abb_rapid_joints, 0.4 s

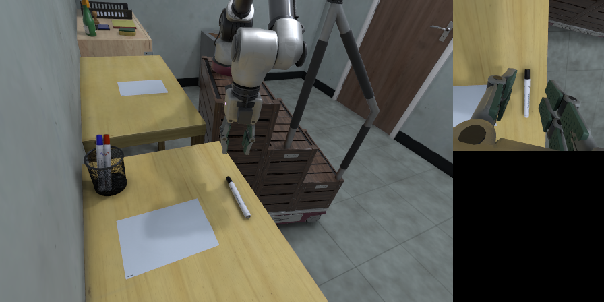R joints -86 41 88 0 51 1, 372 541 891, 0 0 -100, -100 8 0, 47. Camera 540 1053 1287, -22 -75 -62, -98 18 12
MoveAbsJ [-86.2,41.0,88.0,-0.1,51.1,0.8], vmax, fine, tool0;
g_MoveTo 46.7;

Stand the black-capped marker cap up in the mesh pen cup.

MoveAbsJ [-86.3,46.4,88.5,-0.1,44.7,-14.3], vmax, fine, tool0;
